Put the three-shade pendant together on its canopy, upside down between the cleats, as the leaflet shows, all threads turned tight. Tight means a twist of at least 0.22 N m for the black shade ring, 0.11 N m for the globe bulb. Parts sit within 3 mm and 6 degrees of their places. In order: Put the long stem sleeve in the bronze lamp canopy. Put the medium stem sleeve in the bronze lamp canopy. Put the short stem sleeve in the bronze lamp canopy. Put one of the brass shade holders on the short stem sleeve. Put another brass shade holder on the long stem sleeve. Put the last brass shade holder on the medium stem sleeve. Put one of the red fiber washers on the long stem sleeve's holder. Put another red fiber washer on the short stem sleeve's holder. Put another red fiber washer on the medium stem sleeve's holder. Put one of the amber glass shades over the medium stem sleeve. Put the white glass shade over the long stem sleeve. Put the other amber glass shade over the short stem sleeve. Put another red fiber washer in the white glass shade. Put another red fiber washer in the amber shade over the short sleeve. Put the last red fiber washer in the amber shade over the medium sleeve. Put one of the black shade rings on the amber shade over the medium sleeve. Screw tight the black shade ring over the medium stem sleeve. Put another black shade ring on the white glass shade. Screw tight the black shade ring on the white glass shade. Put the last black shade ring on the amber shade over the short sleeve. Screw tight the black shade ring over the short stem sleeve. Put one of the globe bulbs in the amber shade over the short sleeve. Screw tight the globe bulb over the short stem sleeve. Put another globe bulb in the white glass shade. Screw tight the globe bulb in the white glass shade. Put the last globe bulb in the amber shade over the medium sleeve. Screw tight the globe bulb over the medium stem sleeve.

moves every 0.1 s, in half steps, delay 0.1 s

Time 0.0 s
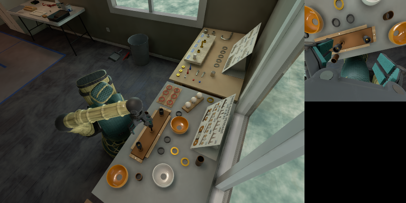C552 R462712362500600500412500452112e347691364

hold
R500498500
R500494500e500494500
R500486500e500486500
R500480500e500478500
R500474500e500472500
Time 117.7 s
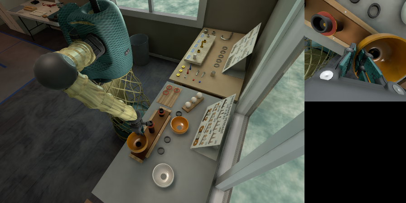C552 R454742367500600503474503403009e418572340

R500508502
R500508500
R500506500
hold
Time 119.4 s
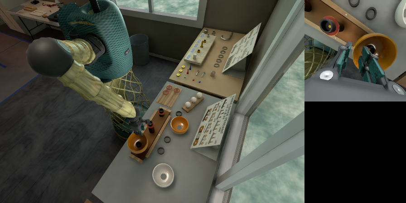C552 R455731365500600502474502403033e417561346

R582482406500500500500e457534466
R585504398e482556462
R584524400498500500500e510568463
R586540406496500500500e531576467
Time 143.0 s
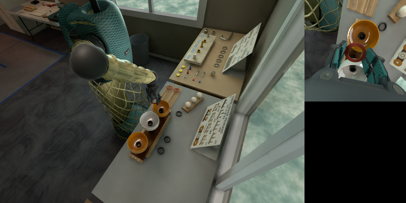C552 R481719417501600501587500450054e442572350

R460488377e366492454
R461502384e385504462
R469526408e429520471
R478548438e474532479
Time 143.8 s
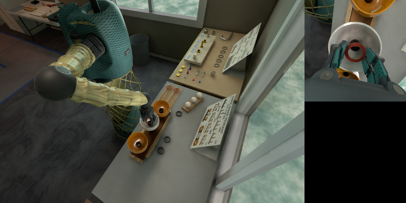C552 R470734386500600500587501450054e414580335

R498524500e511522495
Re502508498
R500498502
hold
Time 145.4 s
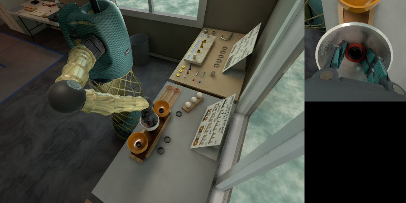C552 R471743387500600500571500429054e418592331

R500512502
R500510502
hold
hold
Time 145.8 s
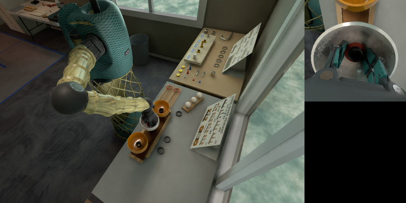C552 R471745387500600500570500428054e419595331

hold
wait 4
R500498500500500500510
hold
hold
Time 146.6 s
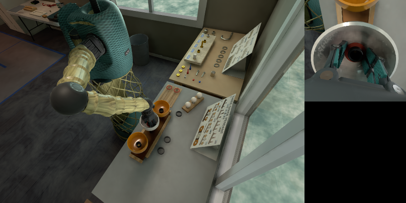C552 R471745387500600500570500428055e419595331

hold
R500486502
R500460502
R500426502e459448506
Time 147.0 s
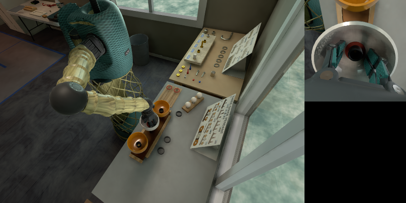C552 R471744387500600500570500428064e418594331

R498400502e443432510
R503398510e452430517
R512414523e478442520
R529440549e528456525
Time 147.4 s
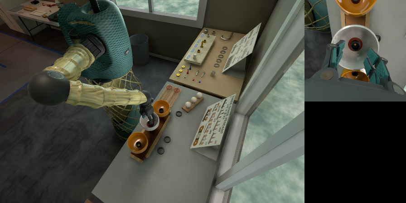C552 R471726388501600500570500428064e408581333

R550462585500496502500e587466537
R563488609500494502500e632482547
R569508617500492500500e649498555
R567524617500492498500e653514561
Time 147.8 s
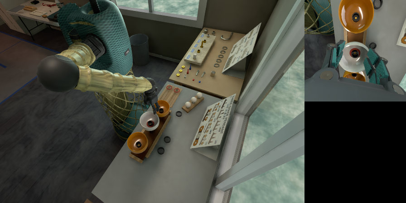C552 R480717403500600500571500430064e424573341

R565536615502490498500e648528567
R563544615502490500500e642538570
R563546613502490500500e631544573
R565550613502490498500e623550579
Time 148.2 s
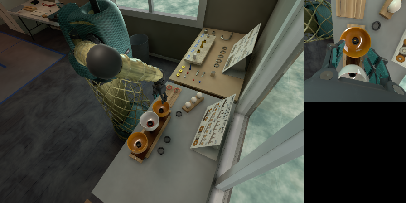C552 R494724427499600499576500435064e456578356

R565552613502490498500e614554582
R561554611502490498500e606558587
R561554609500490498500e596562586
R561558609500490498500e588568587
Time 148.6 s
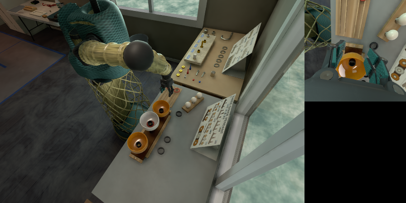C552 R507734451499600499580500440064e481589374

R562560607502490498500e579566592
R560564604502492498500e571568592
R558568602500494498500e563576589
R553574594500496498500e554580584
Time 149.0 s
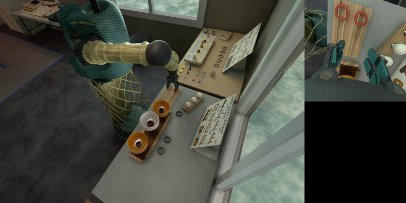C552 R520747474499600499584500446064e499603394

R548578581502496498500e543580575
R534572558e530570559
R519558530e517552534
R509536511e508530519
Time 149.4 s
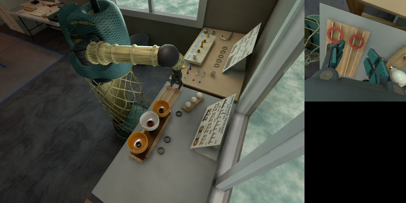C552 R530763491499600499586501448064e508619410

R504516502e502516502
hold
R500500500500500498500
hold
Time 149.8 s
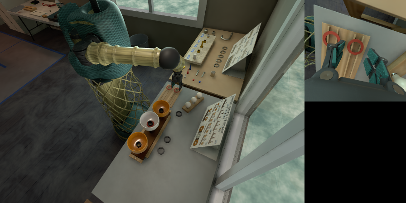C552 R531768492500600500586500448064e509624412

hold
R500516498
R500532498
R500542500
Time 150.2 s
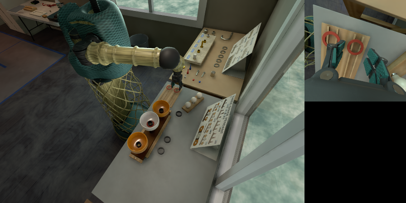C552 R531769492500600500586500449064e509624412

R500542500e503536506
R500534502
R500524500
R500512500
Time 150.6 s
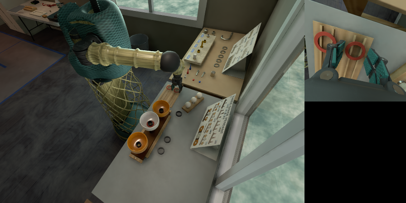C552 R531778492500600500586500448064e510631414

R500504500500500500484
hold
hold
hold
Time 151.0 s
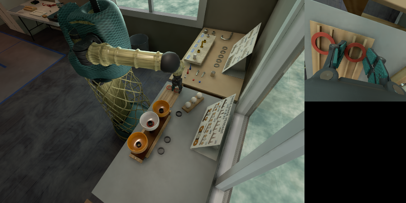C552 R531779492500600500586500449055e510632414

hold
hold
R498478500500500500490
R496452496
R488430479e489440471
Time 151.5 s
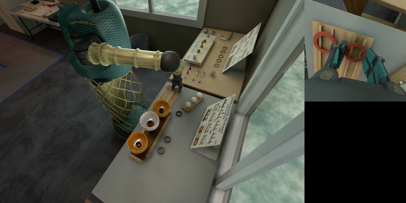C552 R531776492500600500586500449054e510631414

R476418459e477430445
R466414440e468420435
R457414425e459416428
R452418417e450418421
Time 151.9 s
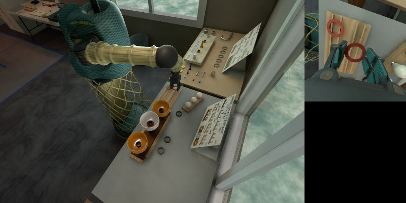C552 R526759482501600500586499448054e506616404

R450422415e442422416
R449430410e438428419
R447436406e430430419
R445440404e422436418
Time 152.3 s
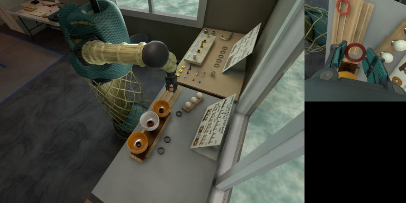C552 R515742463501600500586499448054e494598387

R443448402e416444417
R442456398e411450421
R440466394e407458424
R440482396e409472429
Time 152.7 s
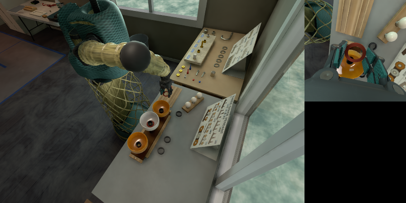C552 R503732442501600501586500449054e476586369

R443502402e418492434
R457534423e451520451
R473564451e489546471
R488586477e521568488
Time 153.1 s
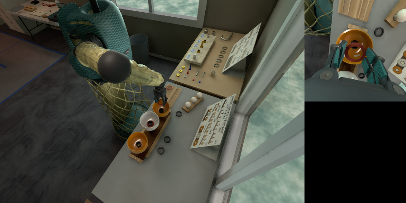C552 R492735424500600501586500449054e459584355

R499588494e533576495
R500572500e530568501
R500550500e518548500
R498524500
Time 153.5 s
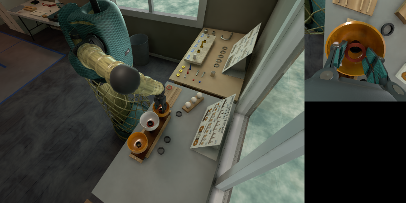C552 R492751422500600500586500449054e464598353

hold
hold
hold
R502500502
R504502504
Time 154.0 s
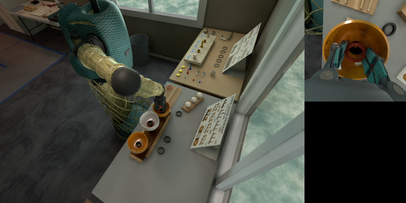C552 R491753422500600500586500448054e465601353

R503504508
R503508508
R502510504
R500510500500496500500
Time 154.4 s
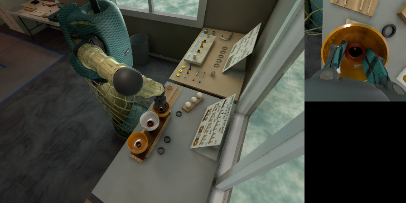C552 R492755424500600500586500449054e466602354

R500510500500484500500
R500510500500470500500
R500508502498464500500
R500508502498466500500e518492518
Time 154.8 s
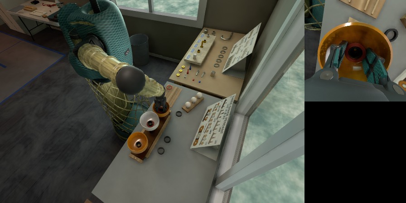C552 R492757423500600500593500462054e469602356

R500510500500480500500
R500510500
R500510500500498500500
R500510502
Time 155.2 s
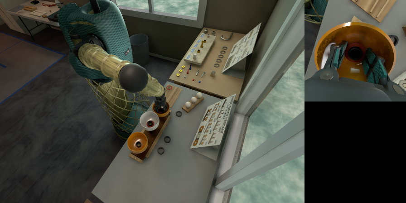C552 R492759424500600500597500474054e471602358

R500506502
hold
R500500500
hold
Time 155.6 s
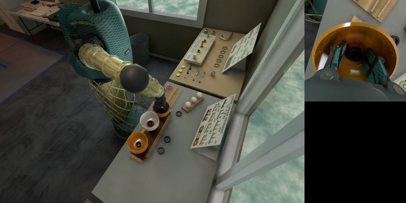C552 R492760424500600500597500474054e472603358

R502500500500500500510
hold
R500500502
hold
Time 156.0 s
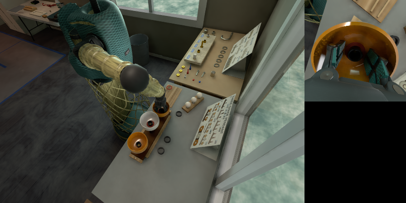C552 R492760424500600500597500474064e472603358

R500496500
R500478500
R500452500
R500420502e474428501
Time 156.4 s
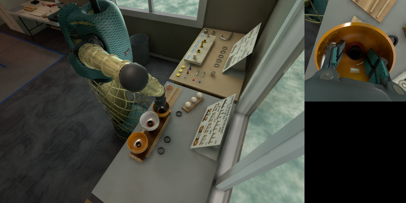C552 R492757424500600500597500474064e472602359

R498400504e463408504
R501400510e467408513
R506412523500500502506e478422522
R515432556500504502500e508448537
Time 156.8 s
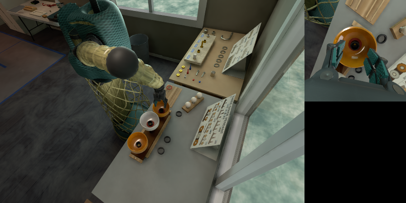C552 R492737425501600500597499474064e465584360

R523456587500506502500e543474555
R529486609500508502500e571504569
R532512618500512500500e585528575
R532530618502514500500e589546579
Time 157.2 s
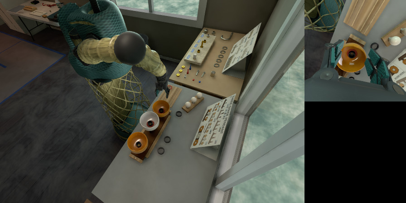C552 R498730444500600499595500470070e472578370

R533538616502514500500e586554581
R531546614502514498500e582562585
R529550611502512498500e574566582
R529552611502512498500e568570583
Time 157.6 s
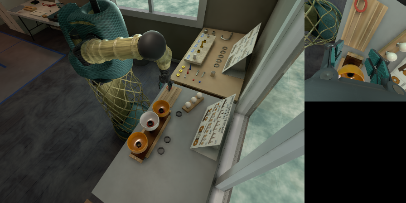C552 R504739468500600500591500460070e491588388

R531556610500512498500e562572585
R530562603500510498500e556576588
R526570599502510500500e548580583
R524574583e539580574
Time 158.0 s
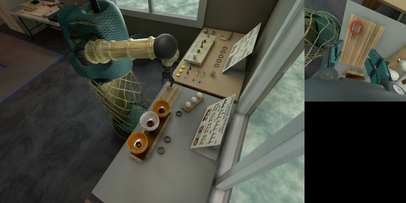C552 R510751491499600499588500452070e505604407

R520574564500504498500e528578557
R512562537e518558540
R504548517e510542523
R504526504
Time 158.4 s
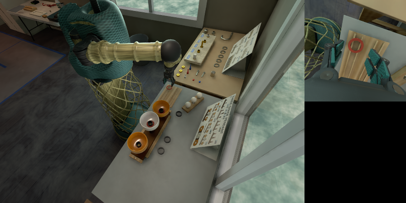C552 R514765503499600499587500450070e511619421

R500510500
hold
R500500498
hold
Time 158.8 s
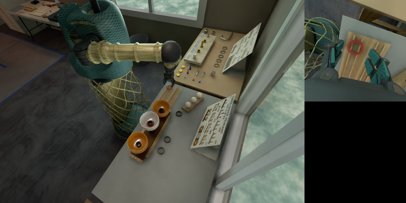C552 R514768503500600500587500450070e512622422

hold
hold
R500500498
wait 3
R500526502
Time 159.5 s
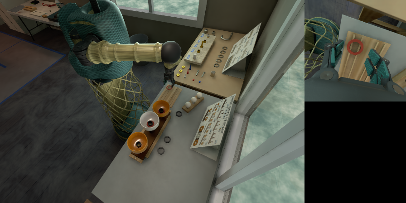C552 R514768503500600500587500450070e512622422

R498550502502500500500
R498554502
R500542498e502540500
R500524498
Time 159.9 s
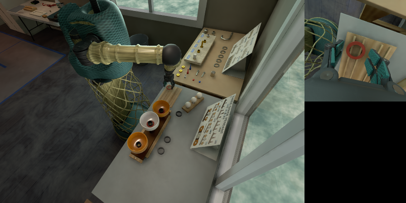C552 R514776503500600500587501450070e512628423

R498508500500500500478
hold
hold
hold
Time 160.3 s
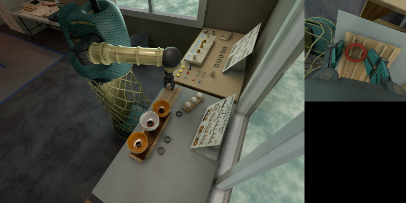C552 R514779503500600500587501450059e512631423

hold
hold
R500474500
R498446496500500500490
R490418479e489430469
